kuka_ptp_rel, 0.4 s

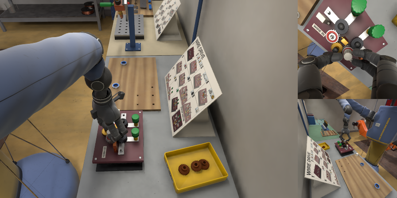R joints 126 46 -128 131 -67 12 -129, 580 -256 104, -1 0 -100, 47 -88 -1, 24, tips 0 -24 159, 15 22 160, -15 23 160. Torso joints 608. Base. Camera 590 -725 730, 21 67 -71, 96 -29 1

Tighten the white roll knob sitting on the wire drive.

PTP_REL {A1 0.57, A2 -0.54, A3 -0.87, A4 -0.02, A5 0.50, A6 0.23, A7 -31.74}
GRIP(10.1)
SET_thumb({thumb_x 0.0, thumb_y 6.8, thumb_z 0.1})
SET_index({index_x 0.0, index_y -7.0, index_z -0.1})
SET_middle({middle_x 0.0, middle_y -8.4, middle_z 0.1})
